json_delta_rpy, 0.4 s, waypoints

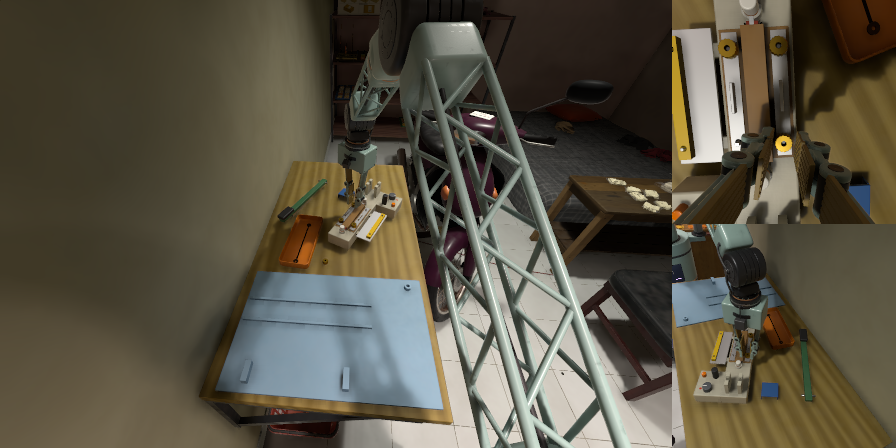R 937 217 95, 0 0 -100, 58 81 0, 26. Camera 63 217 760, 73 6 -68, 9 -100 0

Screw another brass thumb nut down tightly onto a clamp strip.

{"arm": {"position": {"x": -0.4, "y": -0.4, "z": -0.8}, "rotation": {"roll": 0.0, "pitch": 0.0, "yaw": 18.6}, "grip": 0.06}}
